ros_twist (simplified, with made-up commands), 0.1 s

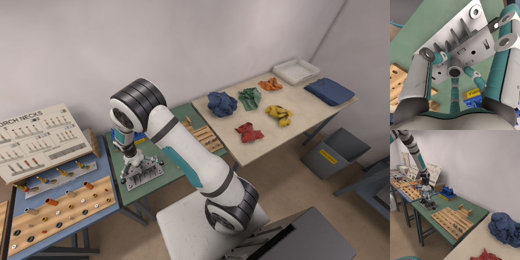R 512 241 890, 0 0 -100, 100 1 0, 42, tips 0 -29 147, 104 -34 136, 17 23 146, -17 23 146, -106 -35 134. Base. Camera 9 152 1733, 54 -30 -79, -48 -88 0

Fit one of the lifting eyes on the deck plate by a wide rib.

twist: {linear: {x: 0.001, y: 0.000, z: 0.019}, angular: {x: 0.00, y: 0.00, z: 0.00}}
gripper: {position: 0.042}
thumb: {thumb_x: 0.000, thumb_y: 0.000, thumb_z: 0.000}
index: {index_x: 0.010, index_y: -0.003, index_z: -0.008}
middle: {middle_x: 0.000, middle_y: 0.000, middle_z: 0.000}
ring: {ring_x: 0.000, ring_y: 0.000, ring_z: 0.000}
little: {little_x: -0.011, little_y: 0.001, little_z: -0.004}
cmd_vel: {linear: {x: 0.000, y: 0.000}, angular: {z: 0.00}}
